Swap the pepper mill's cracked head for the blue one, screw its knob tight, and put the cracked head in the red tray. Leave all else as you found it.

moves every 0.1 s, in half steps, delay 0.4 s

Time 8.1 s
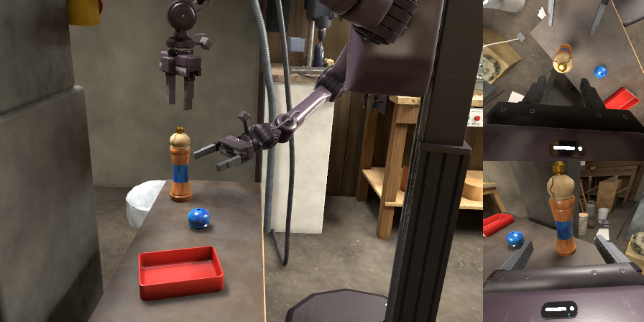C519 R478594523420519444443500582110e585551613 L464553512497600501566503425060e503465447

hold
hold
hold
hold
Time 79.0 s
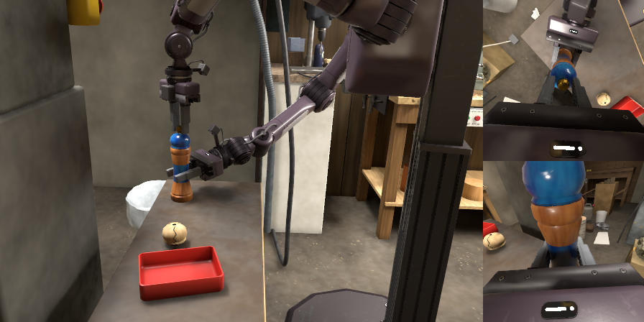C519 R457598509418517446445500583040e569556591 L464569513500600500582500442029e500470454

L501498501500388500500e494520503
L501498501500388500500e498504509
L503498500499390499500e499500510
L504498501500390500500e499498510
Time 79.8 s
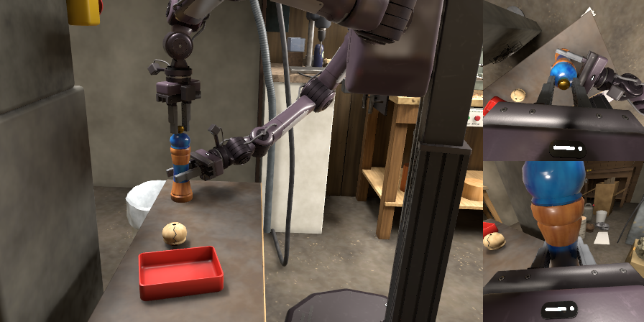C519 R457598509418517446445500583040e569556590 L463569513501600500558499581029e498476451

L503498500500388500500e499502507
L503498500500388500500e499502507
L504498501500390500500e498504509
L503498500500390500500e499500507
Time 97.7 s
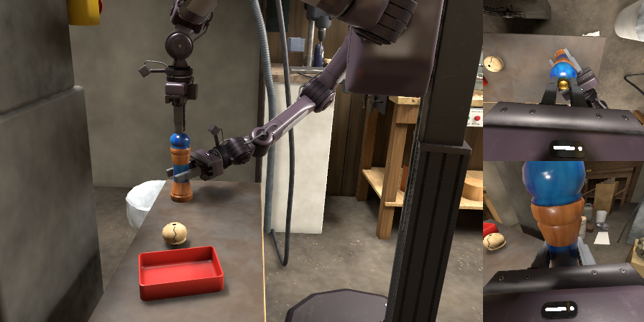C519 R457598509418517446445500583040e569556590 L464569513500600500531500595020e500468454

L503500500499606501500e498504509
L501500501500606500500e497508506
L501500501500606500500e497506506
L503500500500604500500e497506506
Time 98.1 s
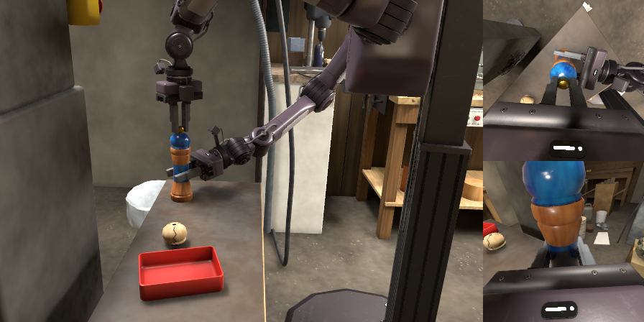C519 R457598509418517446445500583040e569556590 L464569513500600500585500553020e500468455

L504500501499604501500
L504500501499598501500
L503500503500564500500
hold
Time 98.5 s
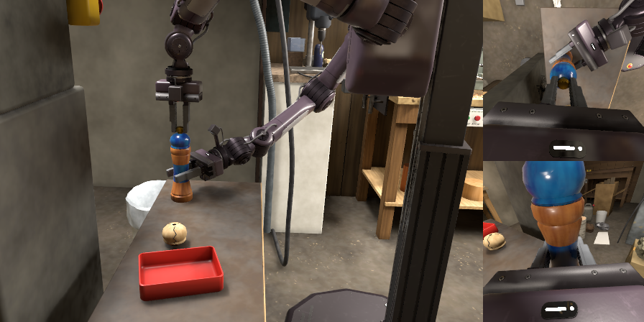C519 R457598509418517446445500583040e569556590 L463569513500600500597500477020e500468455

hold
hold
R503496500500498500532 L503498500500502500515
hold
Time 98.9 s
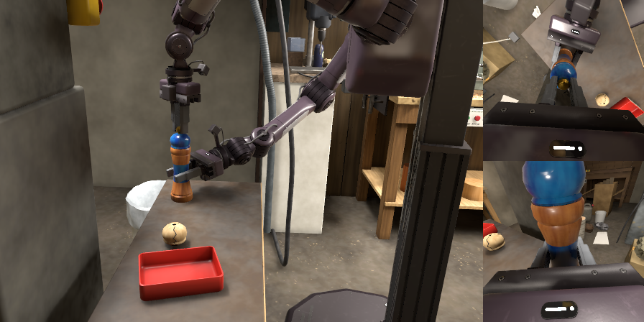C519 R457598509417517446445500584040e569556590 L464569513500600500570500428021e501466456

hold
hold
hold
hold
hold
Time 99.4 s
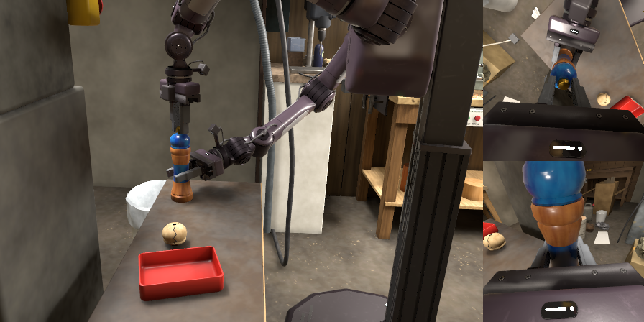C519 R457598509418517446445500583042e569556591 L464569513500600500569500428034e501466456

R501500501
R509498505 L503486500499498501500
R522492512 L503462500
R538488524 L505450491500488503503
R551482533 L507458474500472503500
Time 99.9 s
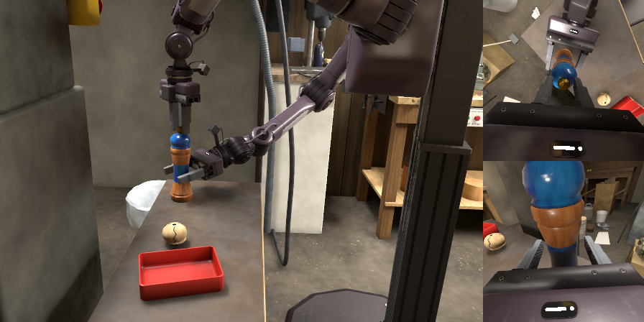C519 R457598509418517445445500583072e569556591 L464569513500600500569500428036e501466456

R560480538 L510482450500452506509
R563478541 L512508424502430510500
R558480537 L514530410505416512507
R548484527 L514540407508410512500
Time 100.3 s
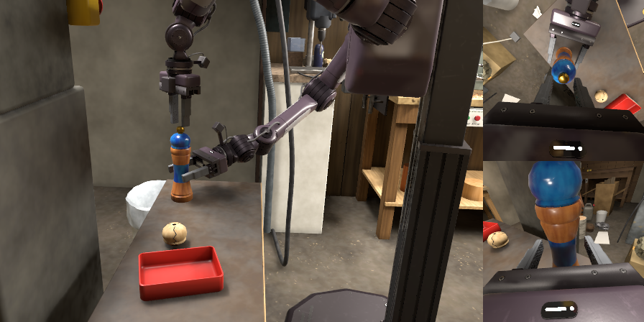C519 R461597512418517445445500583072e572556595 L464563512499600500572501431036e502463454

R531488517 L514546410509404511507
R513494506 L514550416511402512500e521558420
L511554419513400515507
L510556417516400515500e537566423
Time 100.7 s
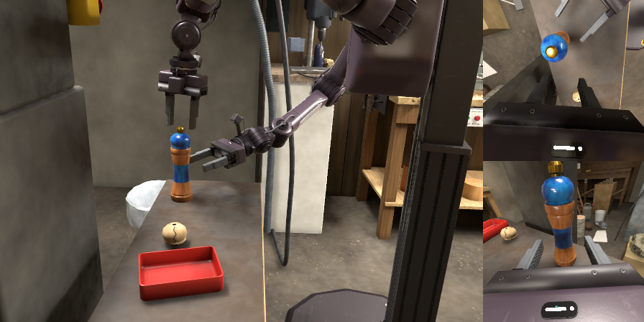C519 R474593520418517445445500583072e582553608 L466563498492600499596507473052e505465438

L510556420519404515506e543564431
L509558422519406515500e548552438
L506564427520410513506
L502568432523416513500
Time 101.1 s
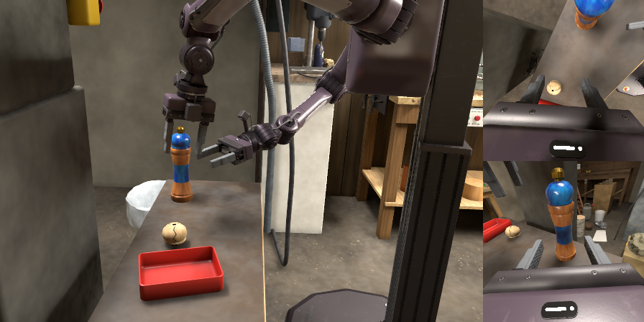C519 R478591523418517445445500583072e585552611 L469574479483599499588516545066e511477419

L497568446519430512500
L491560465516448509500
L491542483510468507500
L497518494
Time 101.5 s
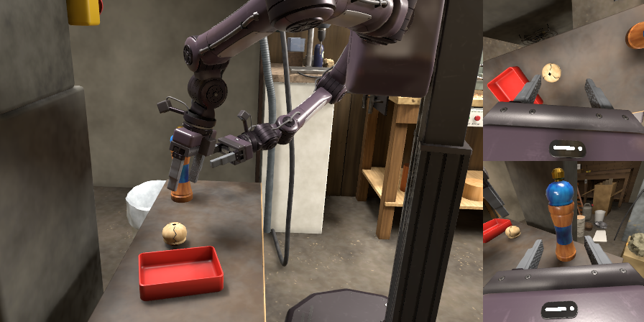C519 R478591522418517445445500583072e585552611 L470588461474596498534511593078e522489405

R503498503
hold
hold
L500516503500500500500
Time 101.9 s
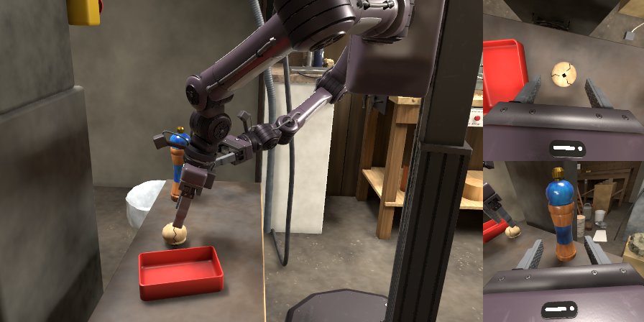C519 R478591522418517445445500583072e585552611 L469601452468595497493500600078e526494401

L496536504500500500491
L493540505
L490532502500500500486
L494524500
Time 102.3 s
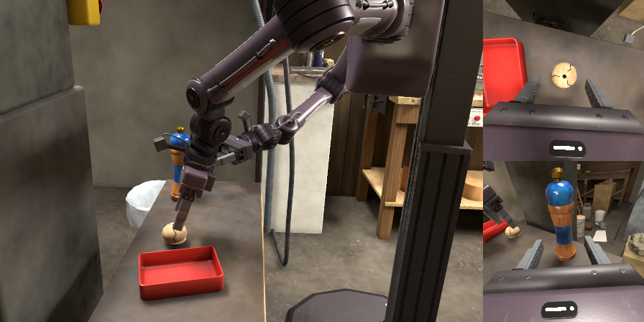C519 R478591523418517445445500583072e585552611 L469602452468595497492500600078e525494401

L497516500
hold
hold
L503498500500500500460
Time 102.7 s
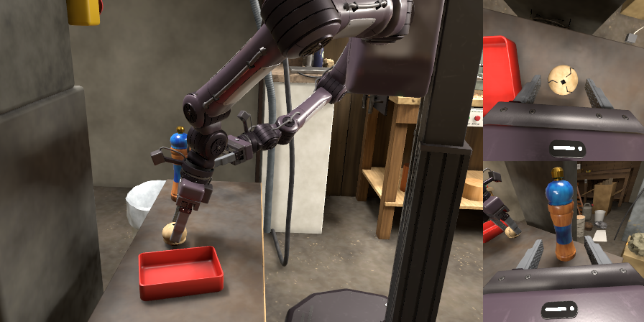C519 R478591523418517445445500583072e585552611 L467610453468595497492500600075e521497405

L503498500500500500460
L501498501500500500460
L501498501500500500490
L501498501500500500490
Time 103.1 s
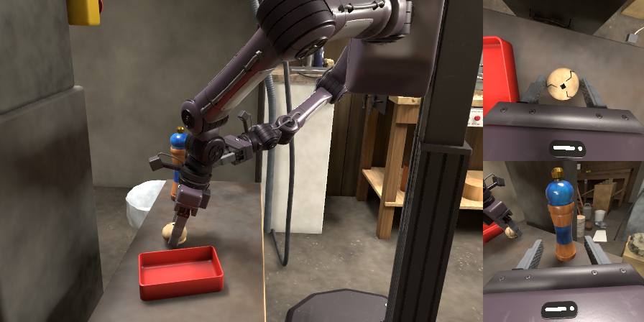C519 R478591523418517445445500583072e585552611 L466612453468595497492500600064e520498406

L503498500500500500490
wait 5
L503474497500494500500
L504450490500484500500
L507434471501468499500
L513430447501452496500
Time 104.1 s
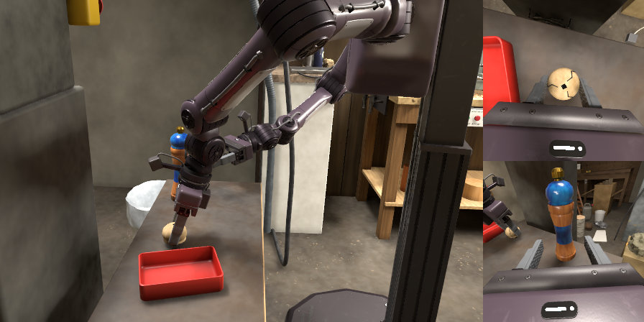C519 R478591523418517445445500583072e585552611 L466612453468595497492500600052e520498406

L516442426500442497500
L518466414499438499500
L518496408497438500500
L518514408497440500500
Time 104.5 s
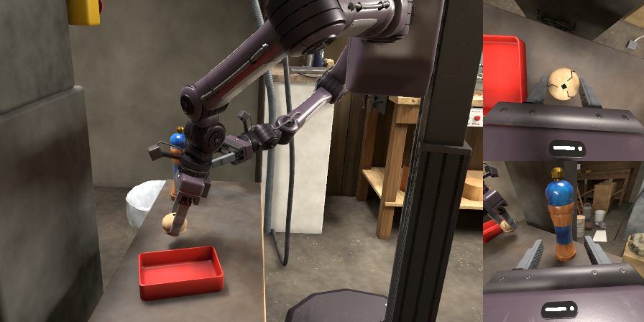C519 R478591523418517445445500583072e585552611 L467604450470595494479499598052e524495402

L517518421497452503500
L514510440497466503500
L508502467499482501500
L504498490
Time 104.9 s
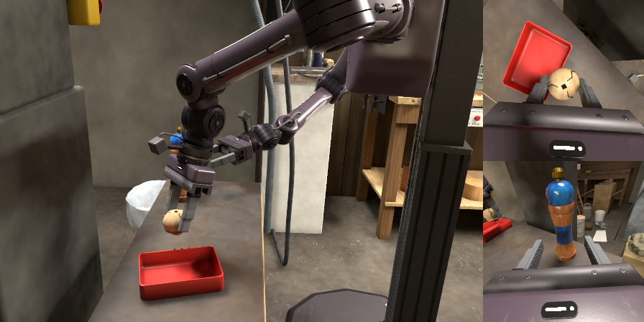C519 R478591523418517445445500583072e585552611 L470596432476595482438500579052e532494397

hold
hold
hold
L503520500
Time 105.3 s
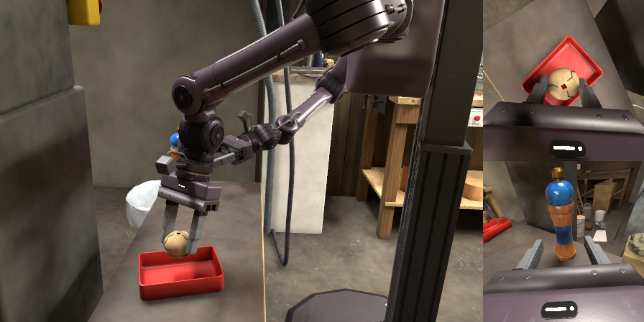C519 R478591523418517445445500583072e585552611 L473599418481595475419500559052e536495395

L503542497
L503546497
L501540501
L501528501
L501516501e485502511
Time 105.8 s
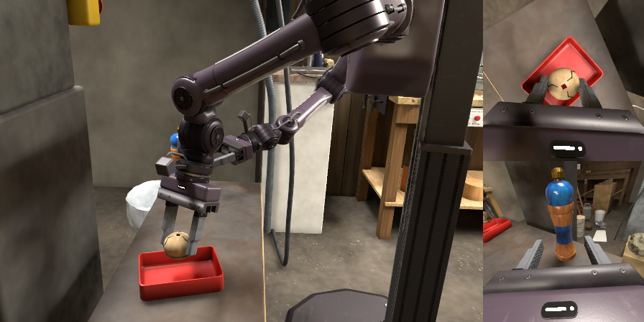C519 R478591523418517445445500583072e585552611 L473601418481595475419500559052e535495395

L504508501e490498505
L501500501e493498505
hold
hold
